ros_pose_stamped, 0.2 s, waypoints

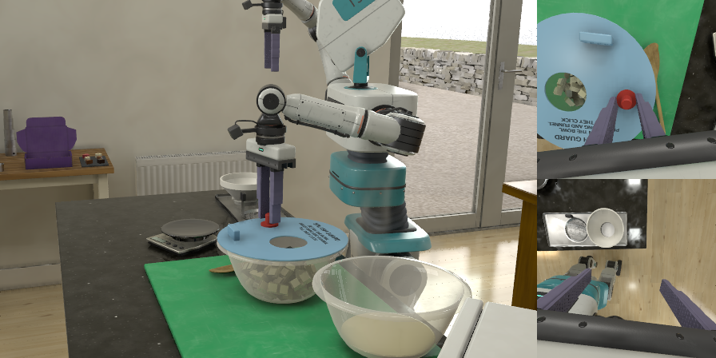R 300 -250 435, 0 0 -100, 0 -100 0, 128. L 426 510 161, 0 0 -100, 42 -91 0, 34. Base. Camera 653 1884 590, -16 -96 -24, -99 16 1
right_pose: {position: {x: 0.3001, y: -0.2498, z: 0.4351}, orientation: {x: -1.000, y: 0.000, z: 0.000, w: 0.000}}
right_gripper: {position: 0.1280}
left_pose: {position: {x: 0.4265, y: 0.5098, z: 0.1613}, orientation: {x: -0.977, y: -0.214, z: -0.002, w: 0.001}}
left_gripper: {position: 0.0343}
base: {forward: 0.0000, left: 0.0000, turn_left: 0.000}

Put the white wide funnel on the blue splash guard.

left_pose: {position: {x: 0.4278, y: 0.5071, z: 0.1735}, orientation: {x: -0.977, y: -0.214, z: -0.002, w: 0.001}}
left_gripper: {position: 0.0283}
